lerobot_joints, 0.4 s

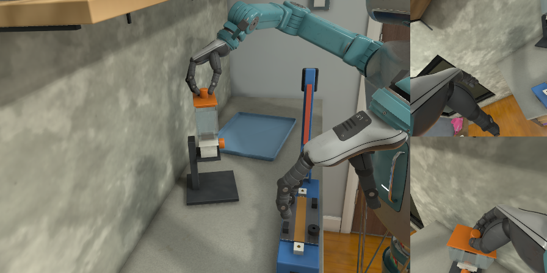R joints 129 44 -98 101 86 -57 79, 589 -113 318, 5 49 -87, 99 -10 0, 17, tips 16 31 124, 21 63 125, 5 63 125. L joints 81 84 -26 125 90 -99 39, 407 375 316, 0 0 -100, -100 0 0, 96, tips 15 12 123, 21 -106 124, 4 -106 125. Torso joints 231. Base. Camera 543 755 619, 5 -89 -45, -100 -2 -7
{"right_j1.pos": 129.1, "right_j2.pos": 43.7, "right_j3.pos": -98.5, "right_j4.pos": 101.2, "right_j5.pos": 86.4, "right_j6.pos": -57.3, "right_j7.pos": 79.3, "right_grip.pos": 18, "right_thumb_x.pos": 15.6, "right_thumb_y.pos": 31.3, "right_thumb_z.pos": 123.7, "right_index_x.pos": 21.0, "right_index_y.pos": 63.4, "right_index_z.pos": 125.0, "right_middle_x.pos": 4.7, "right_middle_y.pos": 63.2, "right_middle_z.pos": 125.1, "left_j1.pos": 81.4, "left_j2.pos": 83.8, "left_j3.pos": -26.3, "left_j4.pos": 125.4, "left_j5.pos": 89.8, "left_j6.pos": -98.7, "left_j7.pos": 38.5, "left_grip.pos": 100, "left_thumb_x.pos": 15.2, "left_thumb_y.pos": 12.0, "left_thumb_z.pos": 123.1, "left_index_x.pos": 21.2, "left_index_y.pos": -105.7, "left_index_z.pos": 124.2, "left_middle_x.pos": 4.1, "left_middle_y.pos": -106.2, "left_middle_z.pos": 125.3, "t1.pos": 230.6, "forward.pos": 0.0, "left.pos": 0.0, "turn_left.pos": 0.0}

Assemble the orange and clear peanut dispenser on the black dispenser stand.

{"right_j1.pos": 127.8, "right_j2.pos": 44.1, "right_j3.pos": -99.8, "right_j4.pos": 102.5, "right_j5.pos": 84.3, "right_j6.pos": -55.4, "right_j7.pos": 80.0, "right_grip.pos": 2, "right_thumb_x.pos": 17.5, "right_thumb_y.pos": 44.7, "right_thumb_z.pos": 119.7, "right_index_x.pos": 20.0, "right_index_y.pos": 53.3, "right_index_z.pos": 122.0, "right_middle_x.pos": 4.8, "right_middle_y.pos": 62.6, "right_middle_z.pos": 124.9, "left_j1.pos": 80.9, "left_j2.pos": 84.1, "left_j3.pos": -26.6, "left_j4.pos": 125.6, "left_j5.pos": 89.7, "left_j6.pos": -98.0, "left_j7.pos": 38.5, "left_grip.pos": 100, "left_thumb_x.pos": 15.2, "left_thumb_y.pos": 12.0, "left_thumb_z.pos": 123.1, "left_index_x.pos": 21.2, "left_index_y.pos": -105.7, "left_index_z.pos": 124.2, "left_middle_x.pos": 4.1, "left_middle_y.pos": -106.2, "left_middle_z.pos": 125.3, "t1.pos": 232.7, "forward.pos": 0.0, "left.pos": 0.0, "turn_left.pos": 0.0}
